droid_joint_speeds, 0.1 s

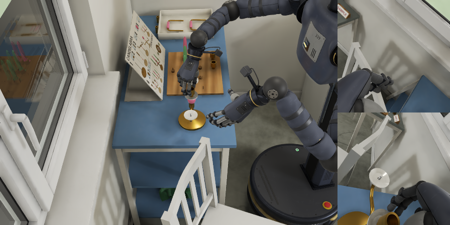R joints 65 36 -67 93 68 -62 2, 587 -92 197, 0 -1 -100, 65 76 -1, 36, tips 14 21 124, 24 72 125, 6 72 125, -10 40 65, -21 39 58. L joints 44 47 -14 118 63 -90 102, 551 218 394, 25 -80 -55, -75 -52 42, 96, tips 15 12 123, 21 -106 124, 4 -106 125, -13 -107 122, -28 -104 102. Torso joints 769. Base. Camera 843 1122 1332, -9 -69 -72, -98 18 -6

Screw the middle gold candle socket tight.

[0.13, -0.33, 0.11, -0.85, 1.24, -0.57, -2.45, 0.63, 0.000, 0.000, 0.000, 0.000, 0.000, 0.000, 0.000, 0.000, 0.000, 0.000, 0.000, 0.000, 0.000, 0.000, 0.000, -0.01, 0.00, 0.01, -0.01, 0.00, 0.01, -0.01, 0.00, 0.000, 0.000, 0.000, 0.000, 0.000, 0.000, 0.000, 0.000, 0.000, 0.000, 0.000, 0.000, 0.000, 0.000, 0.000, 0.000, 0.000, 0.000, 0.00]
